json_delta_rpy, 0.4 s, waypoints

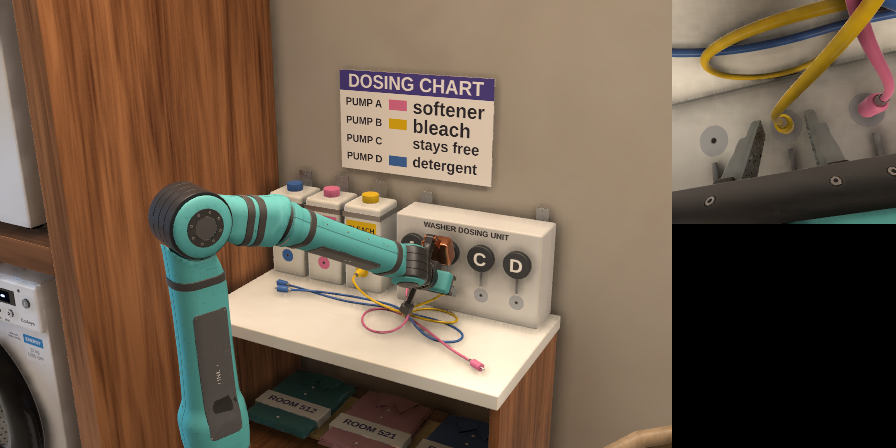R 695 -109 65, 81 8 -58, -10 99 0, 43. Camera -843 -1021 859, 74 59 -33, 62 -78 -3

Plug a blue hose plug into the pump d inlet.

{"arm": {"position": {"x": -34.2, "y": 11.2, "z": 30.0}, "rotation": {"roll": -0.1, "pitch": 0.4, "yaw": 0.6}}}
